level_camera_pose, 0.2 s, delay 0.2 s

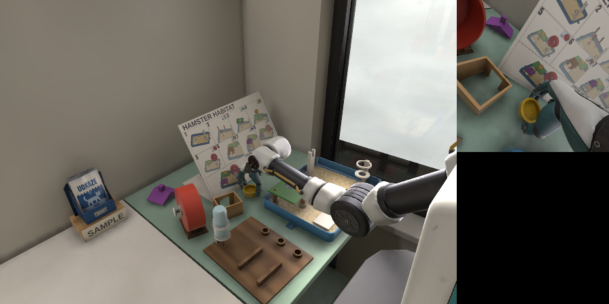R 32 661 874, 0 100 0, -65 0 76, 51, tips 15 13 124, 24 79 125, 7 79 125, -10 40 65, -21 39 59. Base. Camera 689, -4 50 87, 100 7 0
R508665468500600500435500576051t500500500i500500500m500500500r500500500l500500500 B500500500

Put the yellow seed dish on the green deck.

R508662468500600500434500575035t501512499i500494500m499493499r500500496l501500496
